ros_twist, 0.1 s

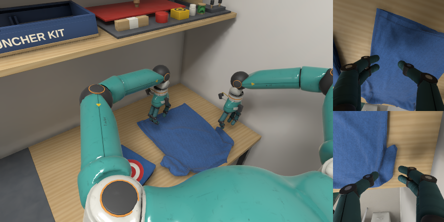R 532 -208 92, 0 -1 -100, 50 -87 0, 43, tips 0 -30 145, 12 29 147, -12 29 147. L 588 102 101, 1 0 -100, 66 -75 0, 40, tips 0 30 145, 12 -28 146, -12 -28 146. Base. Camera -111 172 738, 76 -11 -65, -11 -99 3

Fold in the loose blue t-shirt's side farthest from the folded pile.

right_twist: {linear: {x: -0.033, y: 0.104, z: 0.008}, angular: {x: -0.01, y: 0.00, z: 0.18}}
right_gripper: {position: 0.043}
right_thumb: {thumb_x: 0.000, thumb_y: 0.000, thumb_z: 0.000}
right_index: {index_x: 0.000, index_y: 0.000, index_z: 0.000}
right_middle: {middle_x: 0.000, middle_y: 0.000, middle_z: 0.000}
left_twist: {linear: {x: 0.000, y: 0.000, z: 0.000}, angular: {x: 0.00, y: 0.00, z: 0.00}}
left_gripper: {position: 0.040}
left_thumb: {thumb_x: 0.000, thumb_y: 0.000, thumb_z: 0.000}
left_index: {index_x: 0.000, index_y: 0.000, index_z: 0.000}
left_middle: {middle_x: 0.000, middle_y: 0.000, middle_z: 0.000}
cmd_vel: {linear: {x: 0.057, y: -0.007}, angular: {z: -0.18}}
